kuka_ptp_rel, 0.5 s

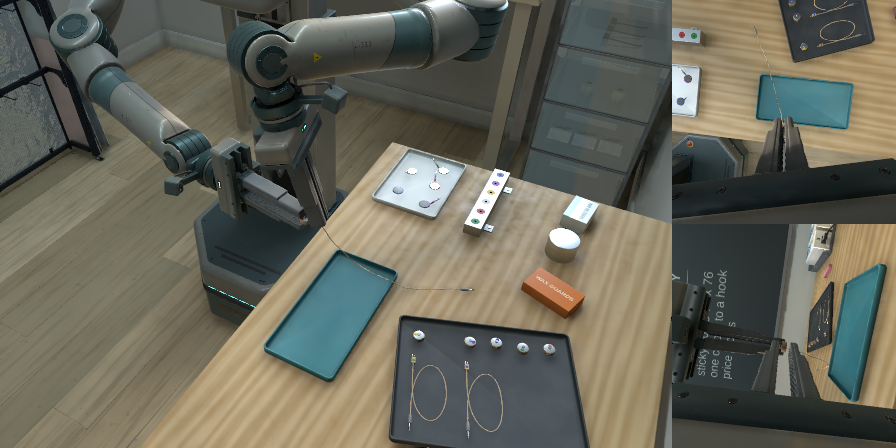R joints 65 -15 -100 59 64 15 95, 577 467 146, 17 99 0, 0 0 -100, 16. L joints 76 62 -73 98 74 -107 138, 576 501 159, -7 24 -97, 97 25 0, 5. Torso joints 710. Camera 1120 831 721, -65 -36 -67, -48 88 0

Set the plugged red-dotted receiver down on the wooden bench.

R: PTP_REL {A1 -0.01, A2 -0.08, A3 0.08, A4 -0.03, A5 0.01, A6 -0.10, A7 -0.06}
L: PTP_REL {A1 -2.18, A2 3.20, A3 -0.18, A4 0.89, A5 -1.12, A6 3.02, A7 -3.90}
L: GRIP(0.0)
